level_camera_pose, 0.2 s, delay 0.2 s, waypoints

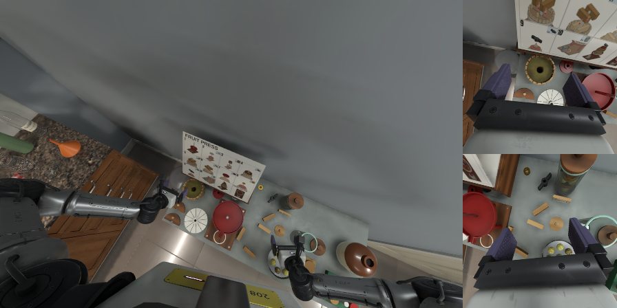R 236 780 -110, 0 79 61, 100 0 -1, 94. L -266 749 116, 25 76 59, 92 0 -39, 94. Base. Head 11 69. Camera 1023, 0 93 36, 100 0 0
R559695223500579561600500499094 L434687279525576559592500461094 B500500500 E500500

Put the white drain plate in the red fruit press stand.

R560696221498577564600500503094 L433687279
